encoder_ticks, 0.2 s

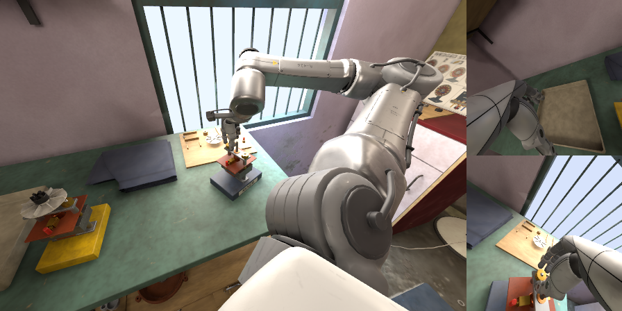R joints 128 122 -117 134 -112 83 -106, 406 -461 156, 1 -1 -100, 78 -63 2, 24, tips 15 30 134, 26 71 136, 7 71 135, -11 43 71. L joints 78 57 -44 115 67 -99 66, 659 189 275, 0 0 -100, -100 0 0, 104, tips 9 10 133, 25 -112 135, 6 -113 135, -11 -113 131. Torso joints 626. Base. Head -54 38. Camera 105 -70 497, 46 -63 -62, -81 -59 0
3503,3431,714,3574,776,2989,847,24,15,30,134,26,71,136,7,71,135,-11,43,71,2930,2700,1549,3354,2806,918,2798,104,9,10,133,25,-112,135,6,-113,135,-11,-113,131,626,0,0,2048,1436,2486

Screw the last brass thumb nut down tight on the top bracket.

3502,3427,713,3575,774,2992,863,17,16,35,134,25,66,136,7,67,136,-11,43,71,2930,2700,1549,3353,2806,918,2798,104,9,10,133,25,-112,135,6,-113,135,-11,-113,131,626,0,0,2048,1437,2486
